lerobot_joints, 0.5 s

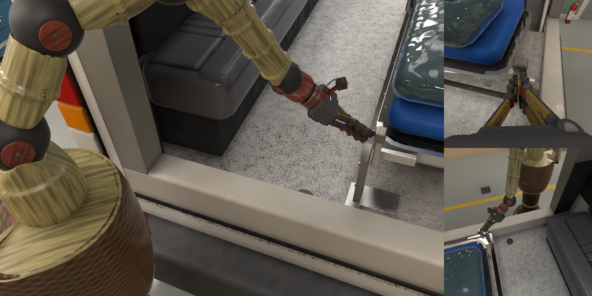R joints -10 38 37 74 70 -32 141, 820 2 344, 67 -39 -63, -50 -87 0, 0. Torso joints 387. Camera 250 -660 1135, 18 69 -70, 94 -34 -10
{"j1.pos": -9.7, "j2.pos": 37.6, "j3.pos": 37.2, "j4.pos": 74.1, "j5.pos": 69.7, "j6.pos": -31.6, "j7.pos": 141.4, "grip.pos": 0, "t1.pos": 387.0}

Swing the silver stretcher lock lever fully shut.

{"j1.pos": -16.7, "j2.pos": 24.7, "j3.pos": 42.3, "j4.pos": 85.0, "j5.pos": 70.2, "j6.pos": -39.0, "j7.pos": 147.2, "grip.pos": 30, "t1.pos": 387.1}
